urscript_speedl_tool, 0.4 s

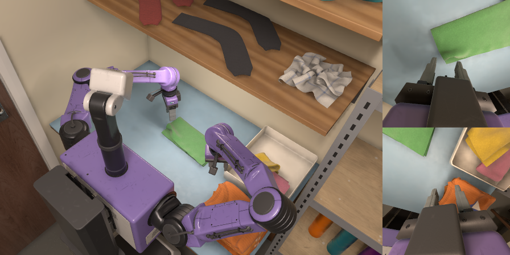R 145 1027 681, 10 99 10, 99 -9 -9, 42. L -47 1088 998, 5 100 -7, 30 -8 -95, 48. Base. Camera 1189, 3 76 65, 100 -4 0

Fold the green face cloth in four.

speedl(in_tool([0.000, 0.000, 0.000, 0.00, 0.00, 0.00]), a=5) # right
rq_move(140) # right
speedl(in_tool([-0.003, 0.002, 0.019, 0.04, -0.05, 0.69]), a=5) # left
rq_move(126) # left
set_base([0.000, 0.000, 0.000])
